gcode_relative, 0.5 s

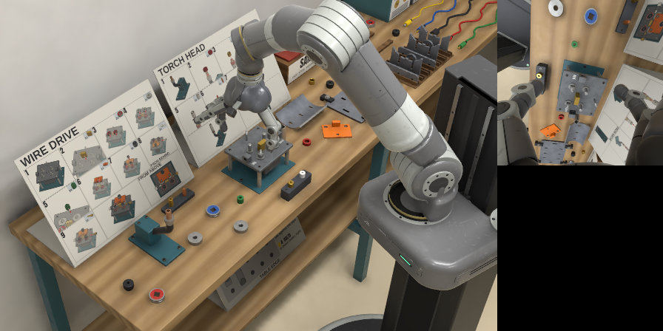R 219 -447 1057, 2 -4 -100, 48 -88 5, 112, tips 0 -70 176, 30 125 157, 0 66 178, -30 125 157. Base. Camera 954 731 2221, -39 -62 -68, -85 53 0

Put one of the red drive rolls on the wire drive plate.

G91 G1 X98.7 Y52.2 Z58.3 A0.4 B0.4 C13.8 S78.9
M100 (thumb) 0.0 10.5 0.3
M100 (middle) 0.0 -18.6 -6.2
